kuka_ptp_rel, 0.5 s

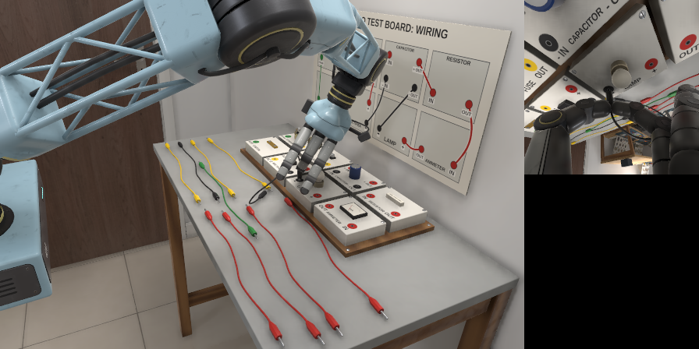R joints 34 63 63 83 145 -81 -15, 732 70 81, -36 20 -91, -68 -72 11, 0, tips 0 -13 159, 30 109 169, 0 9 161, -30 113 166. Torso joints 479. Camera 241 -652 503, 42 79 -46, 89 -46 0

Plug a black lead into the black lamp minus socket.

PTP_REL {A1 -0.03, A2 0.02, A3 -0.01, A4 -0.07, A5 0.00, A6 -0.03, A7 -0.02}
GRIP(0.1)
SET_index({index_x 0.0, index_y -1.3, index_z 1.1})
SET_ring({ring_x 0.0, ring_y -10.8, ring_z 6.1})
